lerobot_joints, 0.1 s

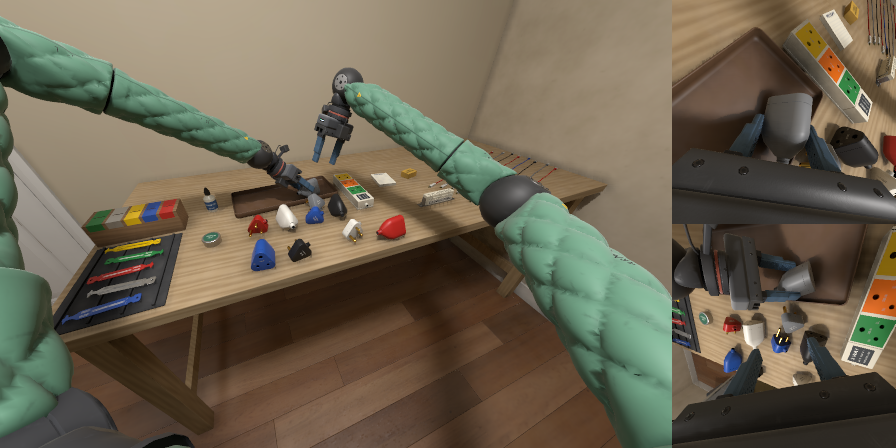R joints 87 3 -65 70 -82 102 14, 810 231 177, -23 28 -93, 79 -51 -35, 63. L joints -44 136 21 103 -14 19 -33, 854 324 40, 44 -54 -72, -46 -82 34, 56. Torso joints 458. Camera 148 26 432, 78 20 -59, 25 -97 0
{"right_j1.pos": 87.2, "right_j2.pos": 2.7, "right_j3.pos": -64.8, "right_j4.pos": 69.9, "right_j5.pos": -82.5, "right_j6.pos": 102.1, "right_j7.pos": 14.0, "right_grip.pos": 58, "left_j1.pos": -44.0, "left_j2.pos": 135.6, "left_j3.pos": 21.3, "left_j4.pos": 102.8, "left_j5.pos": -13.6, "left_j6.pos": 19.2, "left_j7.pos": -32.7, "left_grip.pos": 51, "t1.pos": 457.8}

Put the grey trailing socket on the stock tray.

{"right_j1.pos": 87.3, "right_j2.pos": 2.6, "right_j3.pos": -64.8, "right_j4.pos": 69.9, "right_j5.pos": -82.5, "right_j6.pos": 102.2, "right_j7.pos": 14.0, "right_grip.pos": 58, "left_j1.pos": -44.3, "left_j2.pos": 135.4, "left_j3.pos": 21.4, "left_j4.pos": 102.7, "left_j5.pos": -13.7, "left_j6.pos": 19.0, "left_j7.pos": -32.8, "left_grip.pos": 41, "t1.pos": 458.4}
